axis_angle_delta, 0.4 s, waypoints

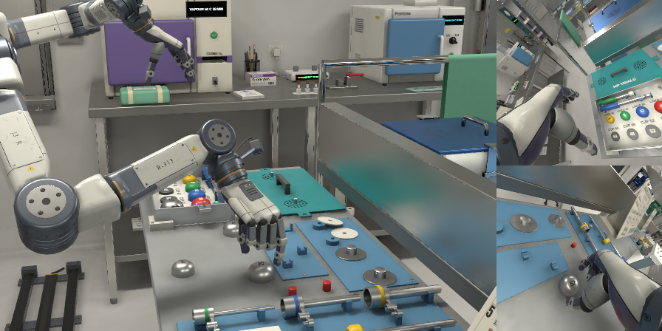R 468 -543 50, 0 0 -100, 35 -94 0, 40, tips 15 9 125, 15 85 125, 6 43 74, -10 40 66, -22 39 59. L 520 31 293, 0 0 -100, -100 0 0, 96, tips 15 12 123, 21 -106 124, 4 -106 125, -13 -107 122, -28 -104 102. Base. Camera -30 -1433 526, 45 85 -29, 88 -47 -1

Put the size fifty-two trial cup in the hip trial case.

right position: 0.0 0.1 -3.1; rotation: -0.92 0.01 0.40 0.1; gripper: 3.7; thumb: 0.0 0.4 0.0; index: 0.0 -0.5 0.0; middle: 0.0 0.0 0.0; ring: 0.0 0.0 0.0; little: 0.0 0.0 -0.1
left position: 0.0 0.0 0.0
